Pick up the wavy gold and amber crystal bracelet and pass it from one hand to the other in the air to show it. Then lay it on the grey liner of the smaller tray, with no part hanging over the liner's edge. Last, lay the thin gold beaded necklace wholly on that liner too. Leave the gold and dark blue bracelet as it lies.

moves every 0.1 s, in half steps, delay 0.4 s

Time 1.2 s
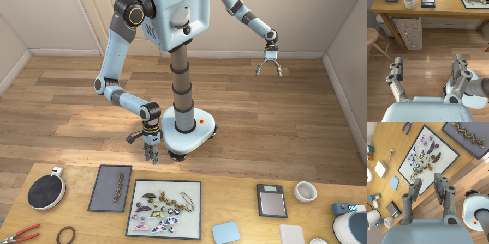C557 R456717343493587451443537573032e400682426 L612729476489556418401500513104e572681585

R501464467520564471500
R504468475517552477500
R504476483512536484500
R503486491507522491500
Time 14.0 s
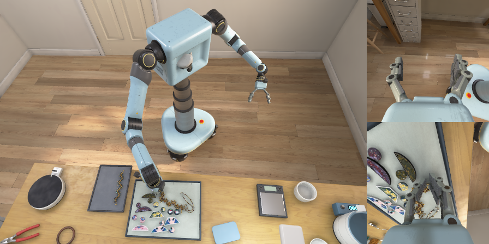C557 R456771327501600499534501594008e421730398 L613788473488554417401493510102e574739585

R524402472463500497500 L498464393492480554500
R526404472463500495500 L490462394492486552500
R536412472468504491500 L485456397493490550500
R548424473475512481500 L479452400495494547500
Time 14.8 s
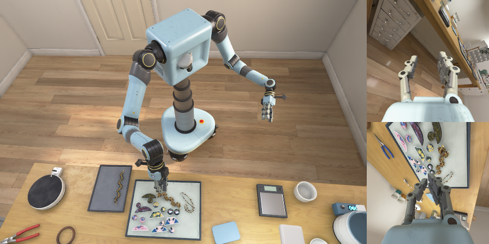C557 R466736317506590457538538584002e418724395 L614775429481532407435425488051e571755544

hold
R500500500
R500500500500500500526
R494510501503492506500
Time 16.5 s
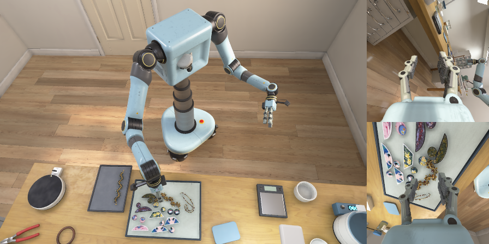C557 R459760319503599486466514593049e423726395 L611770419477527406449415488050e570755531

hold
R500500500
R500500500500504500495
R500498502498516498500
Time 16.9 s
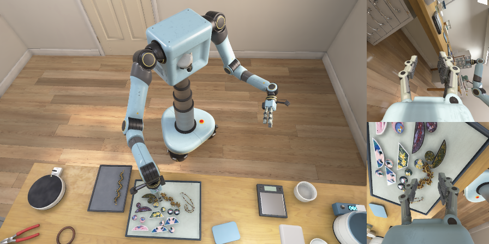C557 R457762320501599490457510590049e423726395 L611770419477527406449415488051e570755531

R502494502493532497484
R501494504491554495500
R501494506489570492492
R503494506486580490500
R503494508486586486500
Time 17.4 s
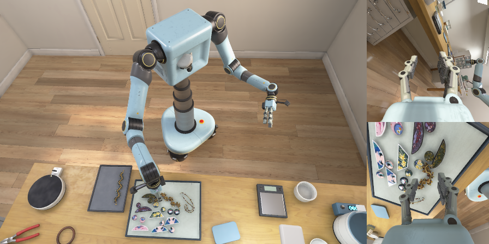C557 R458762320501599489462510592045e423727395 L611770419477527406449415488051e570755531

R505496507485588484500
R503498506485588480500
R503500506485588478500
R503500506482588476500
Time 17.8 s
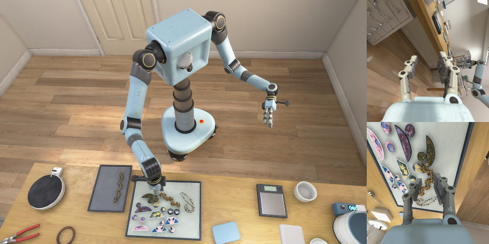C557 R458761321499598481510519598030e420728397 L611770419477527406449415488051e570755531

R503500508482588472500
R503498508483586470500
R503498508483584468500
R505498507483584464500
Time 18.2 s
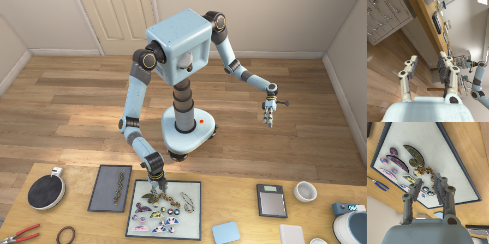C557 R459761322497596472570522568030e417730400 L611770419477527406449415488051e570755531

R505498507482582462500
R503498508484580460500
R505500507485580456500
R505500505485580454500
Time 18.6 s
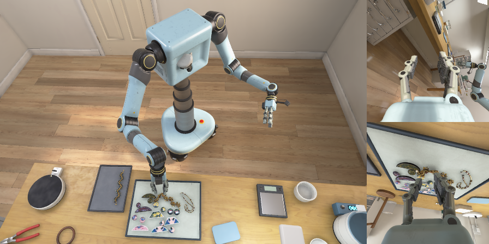C557 R459761324496592462599508509030e413732404 L611770419477527406449415488051e570755531

R503500508485578452500
R505500507485574452500
R505502507487570451500
R505508505489564453500
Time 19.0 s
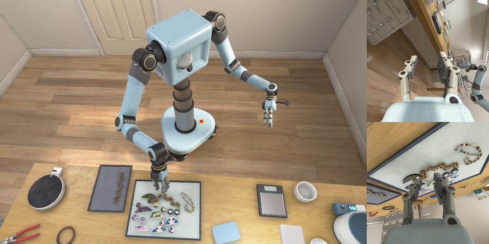C557 R460760325497589454584477451030e409733407 L611770419477527406449415488051e570755531

R502512500493546465500
R501516494497528478500
R500522488498514488500
R500526484
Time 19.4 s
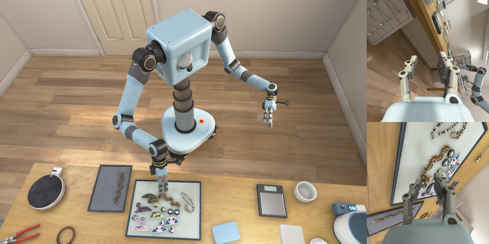C557 R461761327500584446533449421030e405734410 L611770419477527406449415488051e570755531

R499526482
R500522486
R501512492
hold
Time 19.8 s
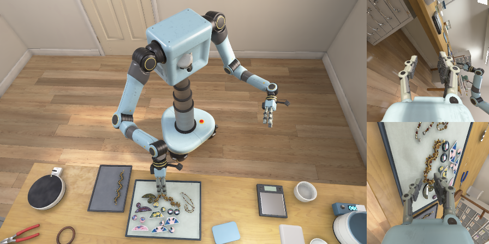C557 R462764325501582443502443418030e405735412 L611770419477527406449415488050e570755531

hold
hold
hold
R500500498500500500491
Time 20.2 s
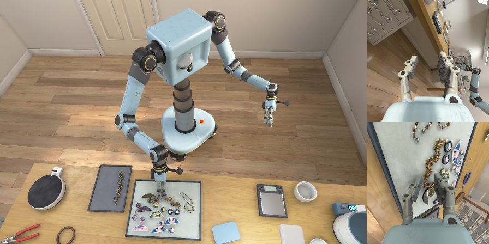C557 R462769322502582443502443418030e408737412 L611770419477527406449415488051e570755531

R500502498500500500487
R500504498
R499506496
R499506496
R500504498
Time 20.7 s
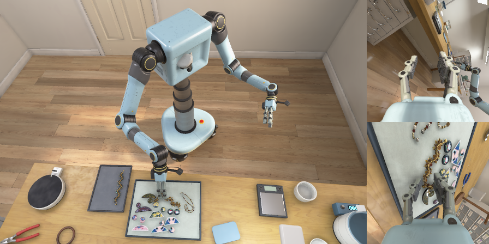C557 R462769322502582443502443418025e408737412 L611770419477527406449415488051e570755531

R500502500
hold
hold
R500498500500500500483
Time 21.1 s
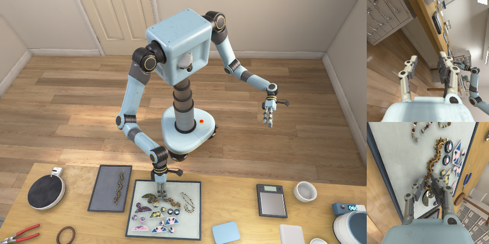C557 R462771321502582443502443418017e409738412 L611770419477527406449415488051e570755531

hold
R498500502
hold
hold
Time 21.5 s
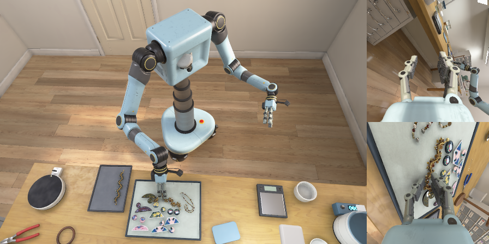C557 R462771321502582443502443418016e409738413 L611770419477527406449415488051e570755531

R500502502
hold
R500504502
hold
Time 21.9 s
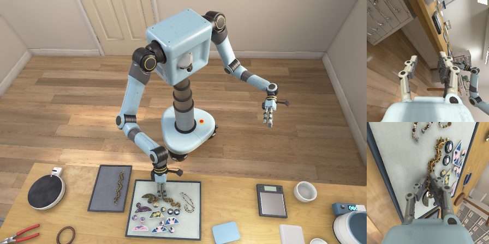C557 R462771321502582443502443418007e409738413 L611770419477527406449415488051e570755531

R499504504
hold
hold
hold
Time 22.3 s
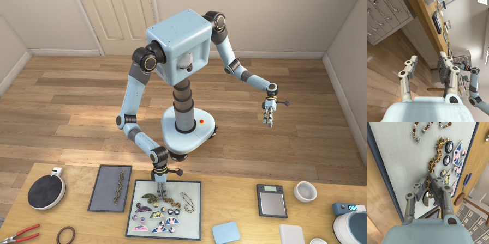C557 R462771321501582442502442418007e409738413 L611770419477527406449415488051e570755531

hold
R500486500 L493486481499500508500
R500466500 L484474458499502518500
R505446495498496500500 L474460437498502529500
R509434495498492498500 L466450424499504535500
R513418492496490499500 L460440419499506536500
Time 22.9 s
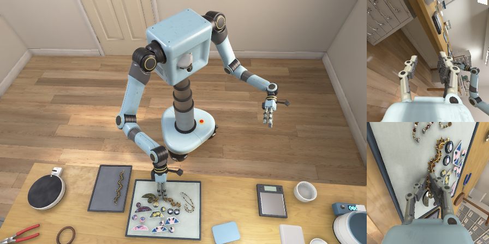C557 R462771322502582442502442418007e409738413 L611770419477527406449415488051e570755531

R517408489495486497500 L456436420501506536500
R524404486497484496500 L455438426501508532500
R534408483497482496500 L456442436500508528500
R560428479501476496500 L467458452501506522500
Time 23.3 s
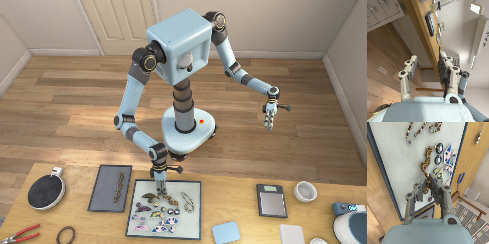C557 R463761321503581442504442419007e407734409 L605762406471520407466406490051e569753519

R581450476505470495500 L477472469502504514500
R598468477505468495500 L490486485501502506500
R605480482503468493500
R608490492501466494500
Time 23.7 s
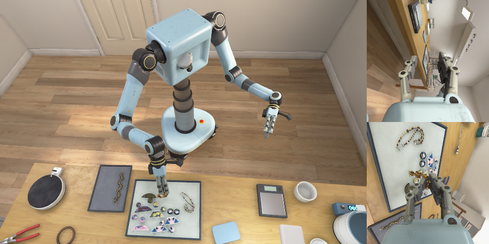C557 R468741318512580441512439421007e408727402 L596749390461512409489401491051e568748503

R609496498499466496500
R608498504499466496500
R609496510497466496500
R608492516497466496500
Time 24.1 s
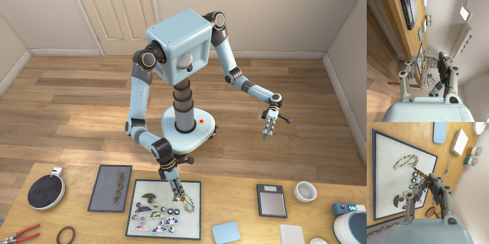C557 R488733313528581449528442424007e429729395 L593745385459511410496401490051e567746499

R606490521495466497500
R603486525495466497500
R601480529493468497500
R600474532493468497500
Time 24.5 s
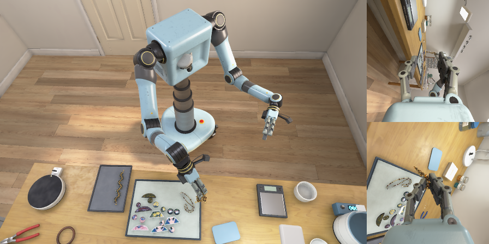C557 R512732314543580458546441434007e449728394 L593745385459511409495401490051e567747499

R596470536494468499500
R591464539492468499500
R587462542491468497500
R578464537493472497500
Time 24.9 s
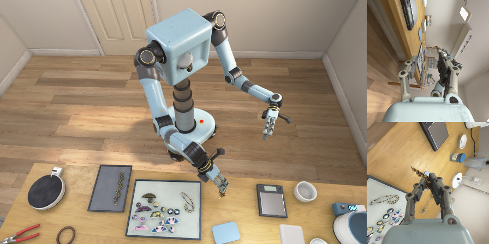C557 R534729319554578467560438449007e465724395 L593745385459511409495401490050e567747499

R565468531493478497500
R546476523496484499500
R531484518498488498500
R515492508498494498500
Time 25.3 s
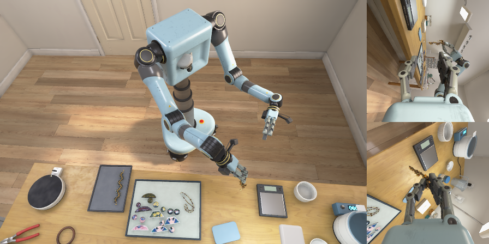C557 R555721327561576477569435469007e479718396 L593745386459511409495401490051e567747499

R505498503
hold
hold
hold
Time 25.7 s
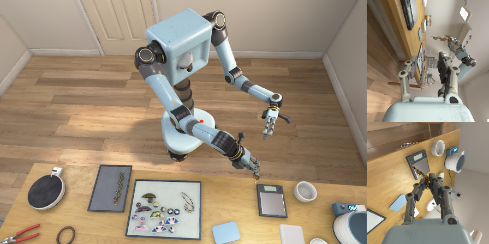C557 R566716332564575483572433480007e486712397 L593745386459511409495401490051e567747499

hold
R498504500 L498504500
R500516500e502516498 L498516500e502516500
R500534500e501536496 L500532502500500502500e502536500
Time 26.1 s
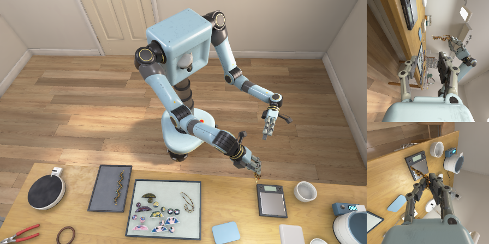C557 R566716333565574483572433481007e487712398 L593745386459511409495401490051e567747499

R500550500e501550496 L500548502e502548500
R500552500e502552498 L500552500e500548500
R500544502500500500500e501548496 L498546500e500546498
R500540502e503546495 L500540500e502544498
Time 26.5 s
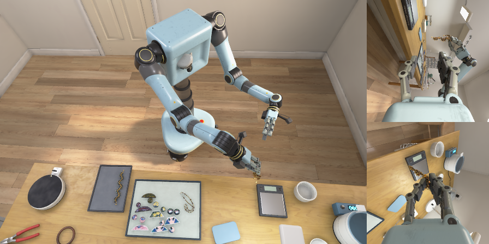C557 R566717333565574483572433481007e487714398 L593747386459511409495401490051e567748499

R500538502e503544495 L500538500e502544498
R498536500e503544493 L500536500e502544498
R498534500e503544493 L498536502e500546500
R500534500e503544493 L498534502e500546500
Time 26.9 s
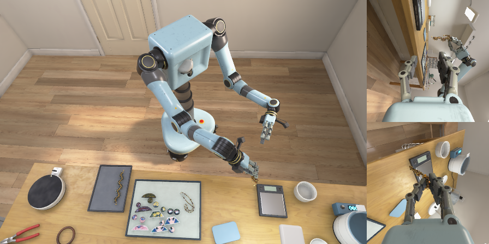C557 R566729332565574483572433481007e487725397 L593758386459511410496401490051e567758499

R500530502e505542493 L498530500e502546498
R500516502e505534491 L500516500e503540495
R498500502
hold
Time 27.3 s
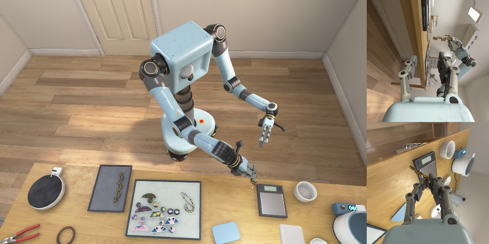C557 R566737332565574483572433481007e487735396 L593766386459511410496401490051e567767499

hold
hold
R500504500 L500502500
R503502506
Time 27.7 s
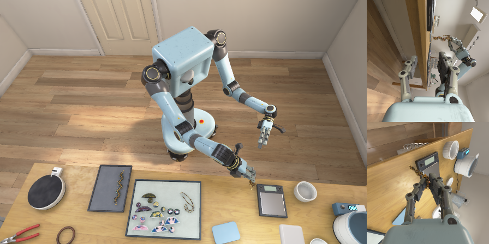C557 R566741332565574483572433481007e488742395 L593771385459511409496401490051e567775499

R509504521
R517508536500498500500
R523512547
R524518551
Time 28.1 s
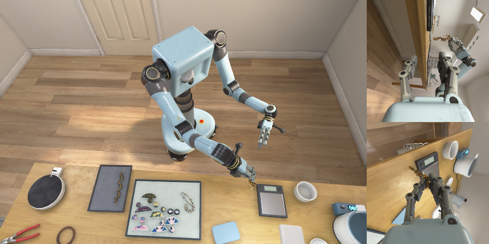C557 R566741333565574483572433481007e488742395 L593770386459510409496401490051e567775499

R521528543
R515540530
R508548515
R502550502
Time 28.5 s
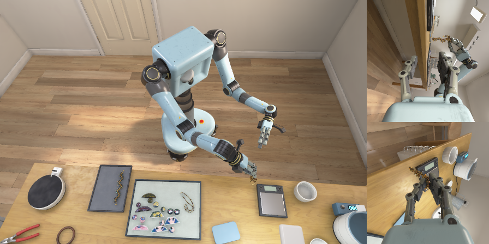C557 R569743339565574483572433481007e491745399 L593770386459511409496401490051e567775499

R496544486502500500500
R490534473504502499500
R485522464506502497500
R484514462506502497500
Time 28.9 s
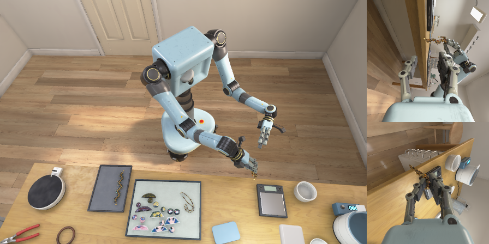C557 R573751346565574483572433481007e492752406 L593770386459511409496401490051e567775499

R484512462508502499500
R486516464508504499500
R487520466508504497500
R487520468508502497500
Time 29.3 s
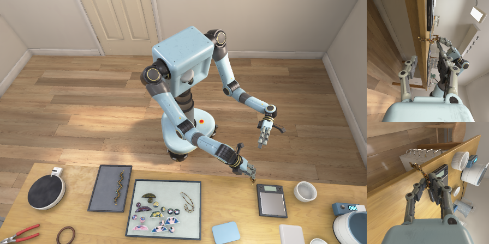C557 R572759341565574485571433479007e489753404 L593770386459511409496401490051e567775499

R486520472506502499500
R488522475
R489524479
R491524481
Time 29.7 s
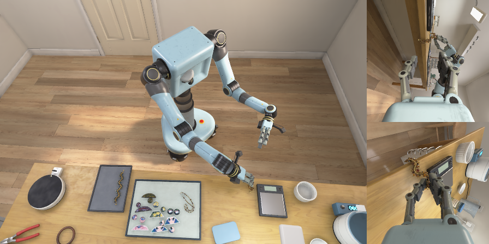C557 R569762333566574489570434473007e486749398 L593770386459511409496401490051e567775499

R491520483
R494514487
R495506495
R498506498502502500500
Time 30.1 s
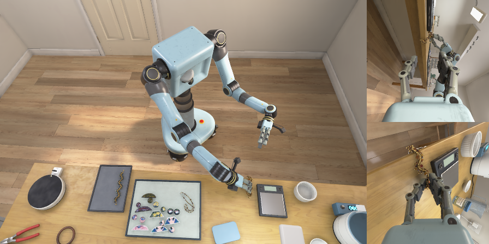C557 R567768327566574490570434471007e484746395 L593770386459511409496401490051e567775499

R498506498
hold
R498506498500500502500
hold
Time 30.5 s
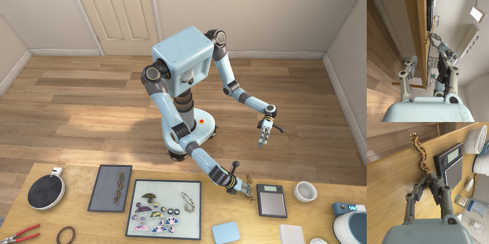C557 R566770325567574490569434472007e483745394 L593770386459510409496401490051e567775499

hold
hold
hold
hold
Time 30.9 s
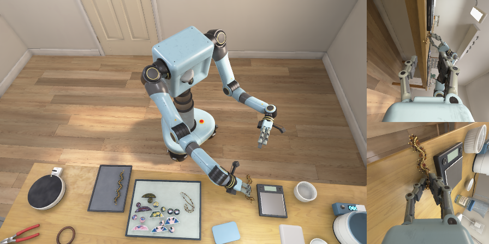C557 R566770324567574490569434471007e483745394 L593770386459510409496401490051e567775499

R498506500
R498508502
R501508506
R501510510
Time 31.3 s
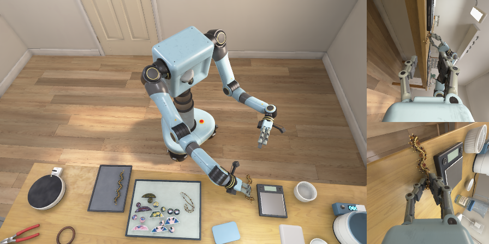C557 R566770324567574490569434471007e483745394 L593770386459510409496401490051e567775499

R502512514
R502512514
hold
hold
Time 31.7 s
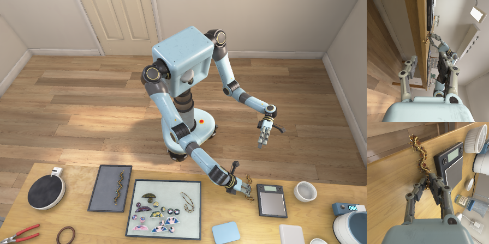C557 R566770325566574489569434471007e483746394 L593770386459510409496401490051e567775499

hold
hold
hold
hold
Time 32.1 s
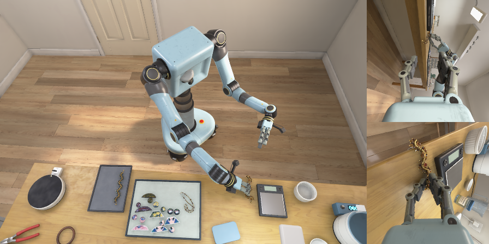C557 R566771326567574488569433472007e483747395 L593770386459510409496401490051e567775499

R503510508
hold
hold
hold
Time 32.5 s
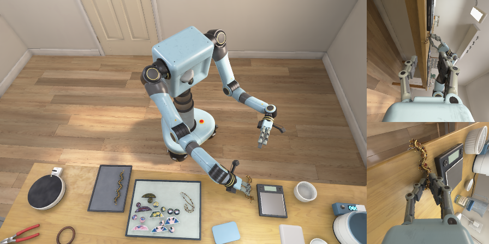C557 R566771326566574489569433472007e483747395 L593770386459510409496401490051e567775499

hold
hold
hold
hold
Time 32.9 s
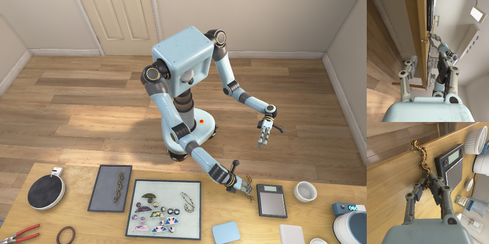C557 R566771326566574489569434471007e483747395 L593770386459510409496401490051e567775499

hold
R505508503504498501518
R507506503
R508502501
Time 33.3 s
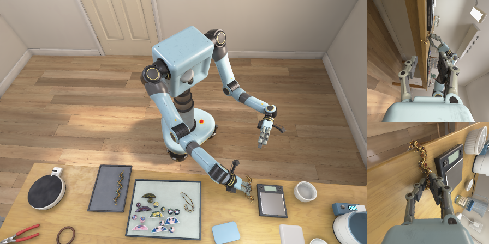C557 R566771326566574489569434471007e483747395 L593770386459510409496401490051e567775499

R506498501
R504498501
R500496500
R488482502
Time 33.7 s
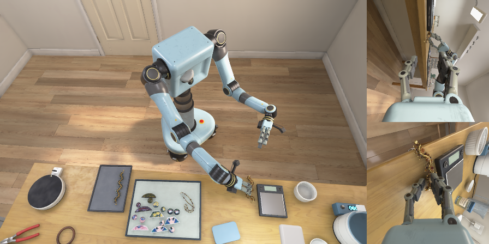C557 R566771326566574490569434471020e483746395 L593770386459511409496401490051e567775499

R473464506500502498505
R463452508502506498500
R463450510507512495540
R478458515520530485500
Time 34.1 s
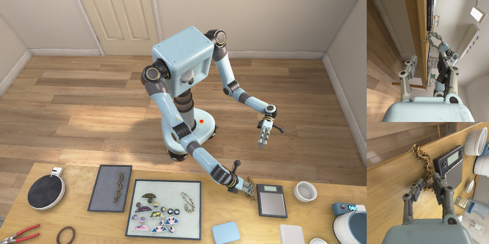C557 R567771326566575491570435471024e484745395 L593770386459510409496401490051e567775499

R489470522531546475500
R496474527538554468500
R497472533543556465500
R496468539545552463500
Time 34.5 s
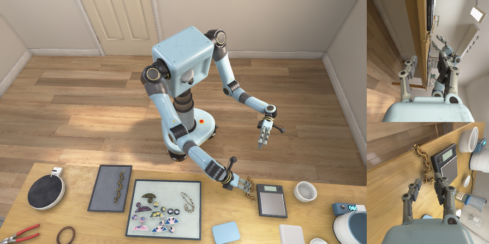C557 R560761327567573489567434466037e479749394 L593770386459510410496401490051e567775499

R493466546547548461500
R490464552550544458500
R488462556552540456500
R486460559550536458500
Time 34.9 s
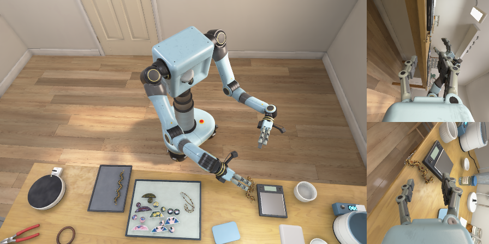C557 R558755333576562480533437429065e473759400 L593770386459510410496401490051e567775499

R485462559547530461500
R487470548538520468500
R491480534525512478500
R496488517512506488500
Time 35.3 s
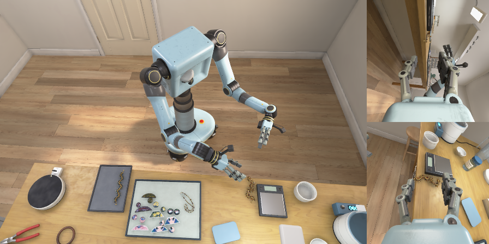C557 R556748343584547473489465407065e466768407 L593770386459510410496401490051e567775499

hold
hold
hold
L489504483502502498500
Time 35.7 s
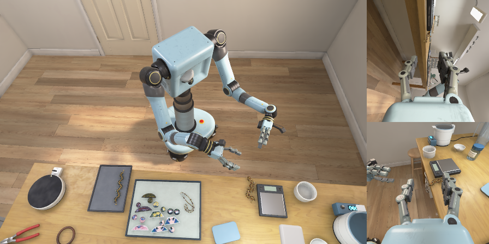C557 R553741353589535470469497405065e461774414 L593770386459510410496401490051e567775499

L479510465505502495500
L470514448509502495500
L465518439511502494500
L462518433511502494500
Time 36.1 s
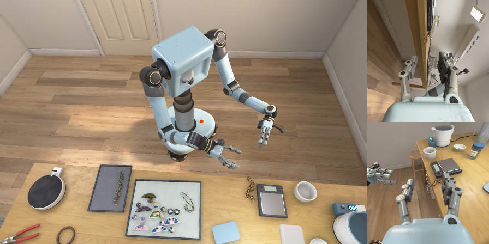C557 R553741354589534470468499405065e460774414 L593770386459511409496401490051e567775499

L462518433511502494500
L462518435511502494500
L465518441511500494500
L473514452509500495500
